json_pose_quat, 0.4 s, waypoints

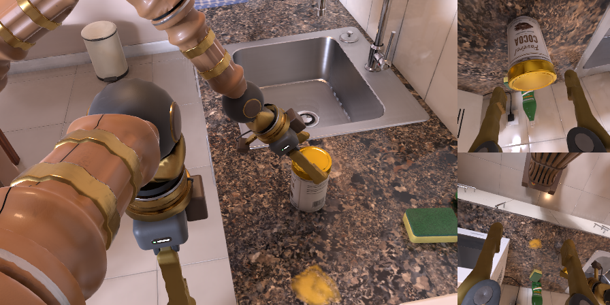R 364 -34 303, 0 0 -100, 0 100 0, 100. L 622 239 141, 62 1 -78, 0 100 1, 100. Camera 418 -280 710, 6 70 -71, 99 -15 -7
{"right": {"position": [0.364, -0.034, 0.303], "rotation": [0.001, 0.000, -1.000, 0.002], "gripper": 0.100}, "left": {"position": [0.622, 0.239, 0.141], "rotation": [0.329, -0.001, 0.944, 0.004], "gripper": 0.100}}

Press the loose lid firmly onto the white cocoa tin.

{"right": {"position": [0.363, -0.034, 0.303], "rotation": [0.000, 0.000, -1.000, 0.001]}, "left": {"position": [0.576, 0.238, 0.198]}}
